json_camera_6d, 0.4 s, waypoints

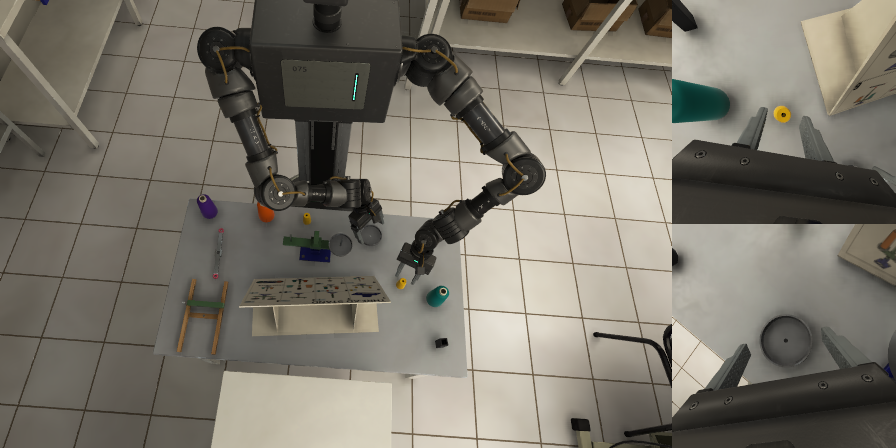R 126 24 1464, 27 65 71, -70 64 -32, 100. L 234 177 1362, -23 70 68, -89 -44 15, 46. Base. Camera 1388, 5 -40 -92
{"right": {"position": [0.126, 0.024, 1.464], "rotation": [0.663, 0.409, -0.627, -0.696, 0.644, -0.316], "gripper": 0.100}, "left": {"position": [0.234, 0.177, 1.362], "rotation": [-0.398, 0.568, -0.720, -0.888, -0.436, 0.146], "gripper": 0.046}, "base": [0.000, 0.000, 0.000]}

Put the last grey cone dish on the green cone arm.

{"right": {"position": [0.127, 0.037, 1.486], "rotation": [0.662, 0.417, -0.623, -0.699, 0.645, -0.310], "gripper": 0.100}, "left": {"position": [0.234, 0.177, 1.362], "rotation": [-0.398, 0.568, -0.720, -0.888, -0.436, 0.146], "gripper": 0.046}, "base": [0.000, 0.000, 0.000]}
